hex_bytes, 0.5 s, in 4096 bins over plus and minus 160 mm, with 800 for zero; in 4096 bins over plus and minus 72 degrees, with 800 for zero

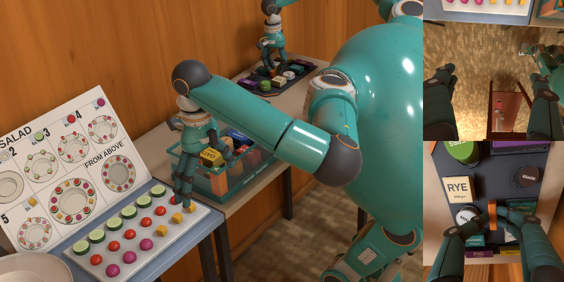R 122 926 1837, 0 100 0, -74 0 67, 8, tips 0 -14 144, 12 12 146, -12 12 146. L -92 706 931, 1 100 0, 67 0 74, 126, tips 0 75 145, 12 -74 147, -12 -74 147. Base. Camera 960, -6 55 83, 99 12 0

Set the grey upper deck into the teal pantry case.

9BB74A4E7800800800FFF80080E7F88008008008007EF7FB800800800800800800000800800800800800800800800800800800800
